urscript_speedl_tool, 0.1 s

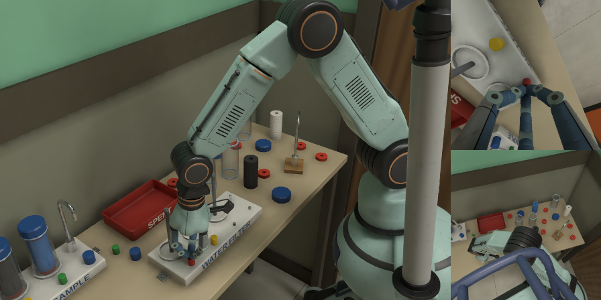R -98 730 697, -8 100 0, -17 -2 -99, 0, tips 0 -8 147, 7 4 148, -7 4 148. Base. Camera 1619, -1 54 84, 100 2 0

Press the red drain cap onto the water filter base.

speedl(in_tool([-0.001, 0.001, 0.018, 0.00, 0.00, 0.00]), a=5)
rq_move(255)
set_thumb([0.000, 0.000, 0.000])
set_index([0.000, 0.000, 0.000])
set_middle([0.000, 0.000, 0.000])
set_base([0.000, 0.000, 0.00])
